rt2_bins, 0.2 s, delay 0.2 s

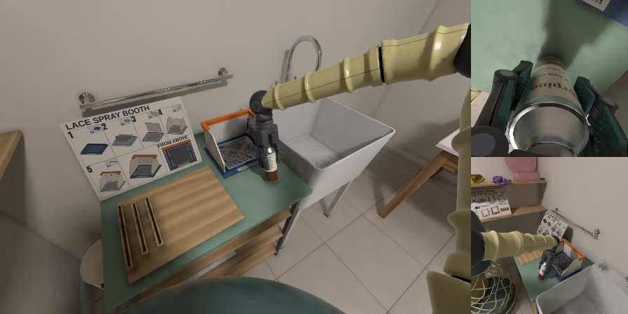R 666 -92 90, -26 -21 -94, 66 -76 -1, 50. Base. Camera 134 5 599, 73 5 -68, 7 -100 0

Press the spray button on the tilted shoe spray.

0 127 128 128 128 127 128 118 128 128 128
